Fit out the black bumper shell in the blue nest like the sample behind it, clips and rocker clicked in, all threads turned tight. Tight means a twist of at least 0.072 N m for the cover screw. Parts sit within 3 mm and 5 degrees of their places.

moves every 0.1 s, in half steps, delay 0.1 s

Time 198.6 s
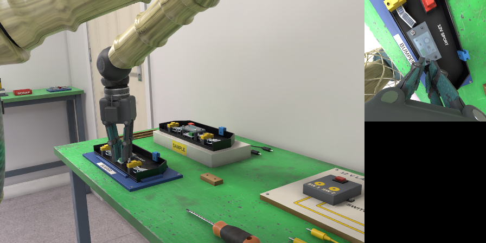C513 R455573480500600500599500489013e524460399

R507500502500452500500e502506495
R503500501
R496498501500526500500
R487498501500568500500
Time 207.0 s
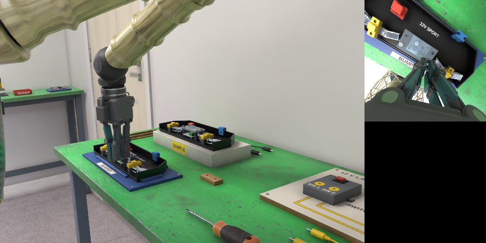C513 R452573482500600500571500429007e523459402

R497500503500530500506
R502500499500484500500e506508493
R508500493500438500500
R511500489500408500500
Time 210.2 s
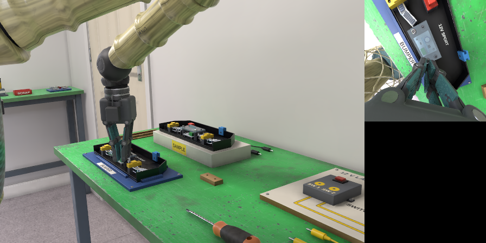C513 R455573480500600499597499475007e524460400

R487500510501596502500e497498514
R489500511500588500500e496496517
R493500509502564499510
R498500505502532499506
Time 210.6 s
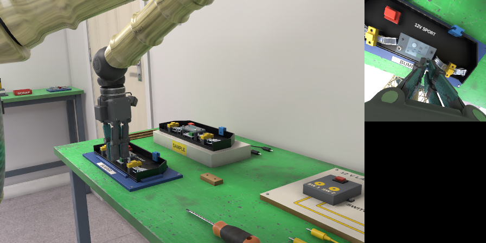C513 R452573482500600499561499421007e523458404

R502500499500486500500
R508500493500436500500
R511500489500408500500
R513500490500402500500e510514477
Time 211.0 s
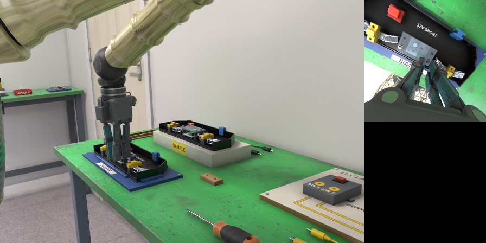C513 R453573482500600500577500436013e523458403

R514500492500402500500e509516479
R514500497500408500500e506510483
R513500499500418500486e504508488
R509500501500446500500e503506492
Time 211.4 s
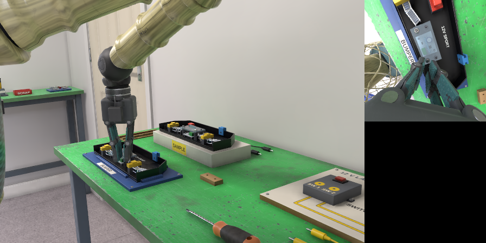C513 R456573480500600500600500501013e525460398

Re501504497
R494500502500528500500
R487500501500572500500
R484500502500592500500
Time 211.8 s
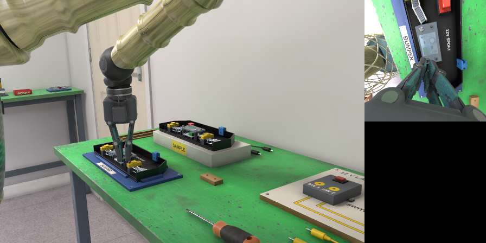C513 R456573480500600500600500501007e525461398

R483500506500598500500e495494519
R486500508500596500500e495496519
R488500509500590500500e496494517
R491500510501578502510
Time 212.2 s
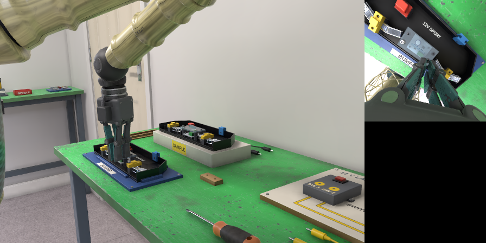C513 R453573482501600500576500435007e524459402

R494500507501548502506
hold
hold
hold
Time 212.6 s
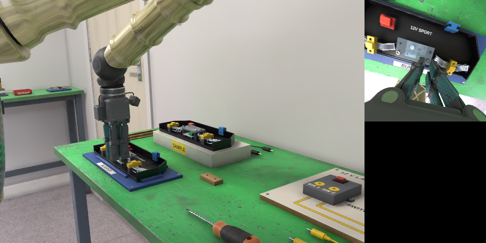C513 R452573483500600500555500416013e523458404

hold
R505500496500458500500
R509500490499416498500
R513500489499400498500e507510480
R514500492500402500500e507514480
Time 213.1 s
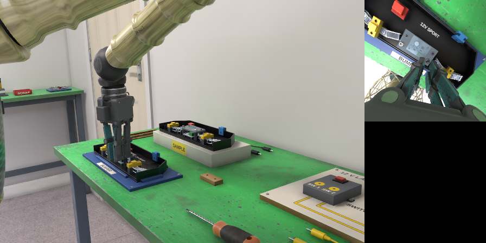C513 R453573481500600500583500444013e523458402

R516500496500406500500e506512483
R515500499500412500500e504508488
R511500500500430500486e503504490
R506500500500462500500e500502496
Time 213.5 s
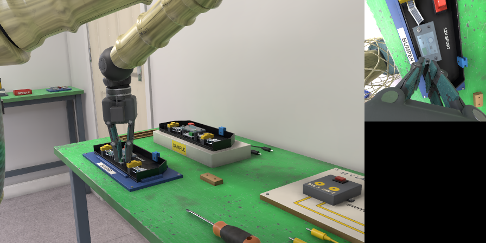C513 R456573480500600500600500507013e525461398

R498500501499504498500
R490500502500552500500
R485500501500584500500e496494512
R484500504500596500500e496498517
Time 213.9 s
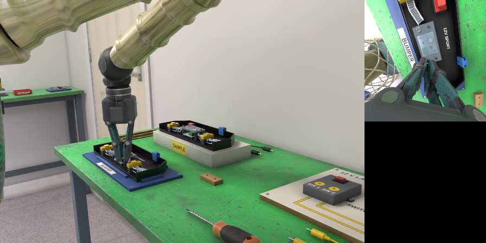C513 R456573480500600500600500492007e525460398

R485500506500598500500
R487500510501594502500
R489500511501586502500
R493500509501564502510
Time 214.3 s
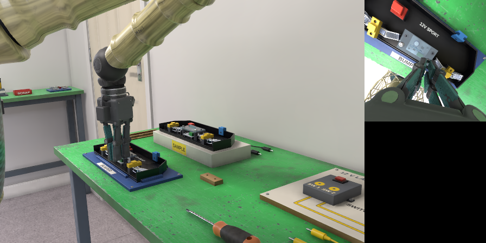C513 R452573482500600500571500429007e523459402

R495500504500530500506
R502500499500484500500e504508494
R508502493500438500500
R511500489500408500500
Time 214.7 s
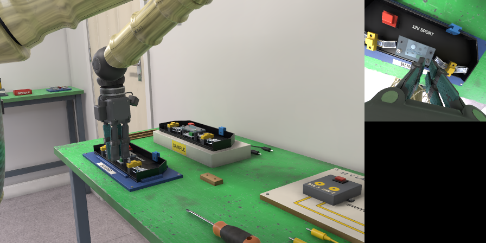C513 R452573482500600500564500424013e523458404

R513500490500400500500
R514500492500402500500e507514480
R514500497500408500500e508514482
R515500499500418500493e506510487
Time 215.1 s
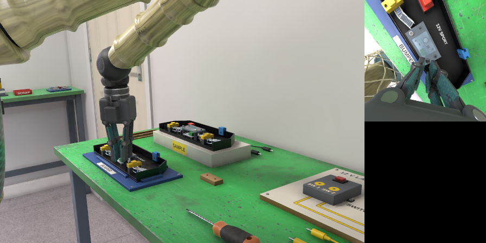C513 R455573480500600500599500485013e524460399

R509500501500446500486e502506495
hold
R494500502500528500500
R487500501500572500500
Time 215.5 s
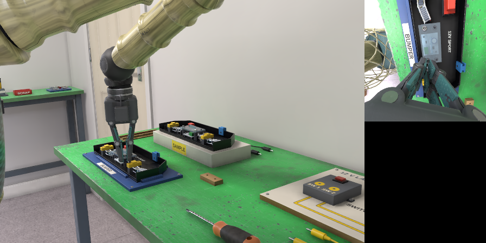C513 R457573480500600500599500515007e525461397

R484500504500594500500e492492518
R483500506500598500500e496498517
R486500508500596500500
R489500511500590500500
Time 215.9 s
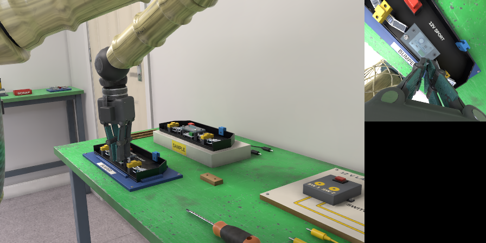C513 R453573481500600500586500449007e524460401

R491500510501578502510
R494500507501548502506
R499500503500510500500
R505502496500460500500
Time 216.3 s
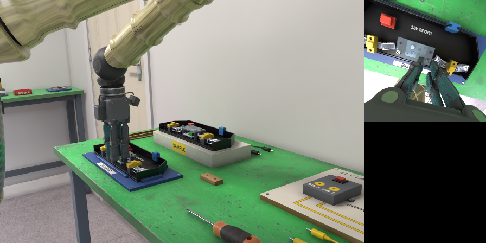C513 R452573483500600500555500416014e523458404

R509500490500420500500e506510483
R513500489500402500500e510516477
R514500492500400500500
R516500496499406498500
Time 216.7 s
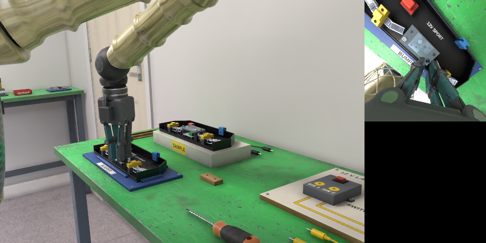C513 R454573481500600500592500460013e524460401

R515500499499412498500
R511500500500430500486
R506500500500462500500
R498500501500504500500
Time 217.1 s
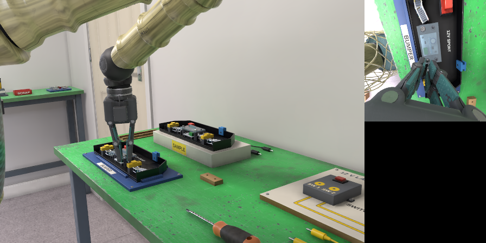C513 R457573480500600500599500516008e525461398

R490500502500552500500e498500507
R485500501500584500500e498498511
R484500504500596500500e496494517
R483500506500598500500e495492519
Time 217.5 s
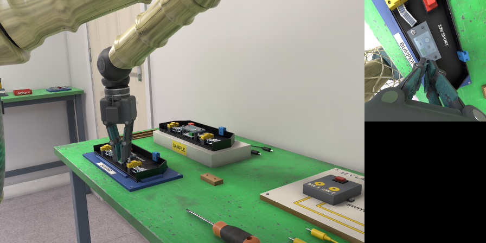C513 R455573481500600500597500475007e524460399

R486500508500594500500
R488500509501586502500
R492500507501564502510
R495500504500530500506
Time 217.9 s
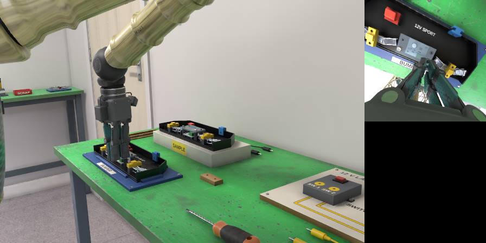C513 R452573482500600500561500420008e523458403

R499500503500508500500
hold
hold
hold
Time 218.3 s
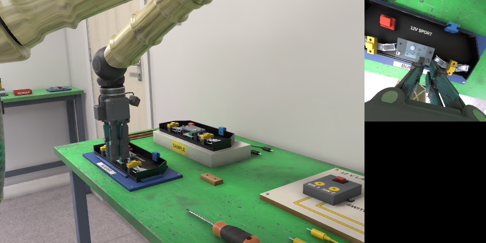C513 R452573483500600500554500416013e523458404

R504500494500458500500
R509500490500416500500e509512479
R513500490500400500500e510516477
R514500492500400500500e507512480
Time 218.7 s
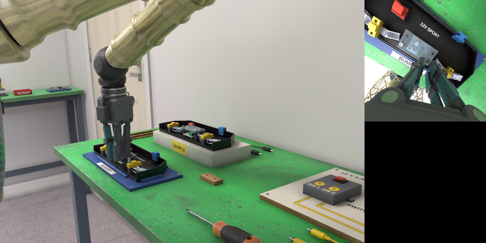C513 R453573481500600500582500443013e523459402

R516500496499404498500e505508485
R515500499499412498500
R511500500500430500486
R504500500500464500500
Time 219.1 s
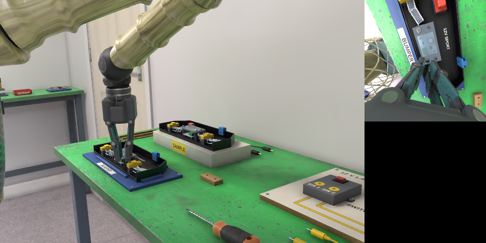C513 R456573481500600500600500508013e525461398

R500500500500490500500
hold
R498500501500516500500
R492500501500552500500
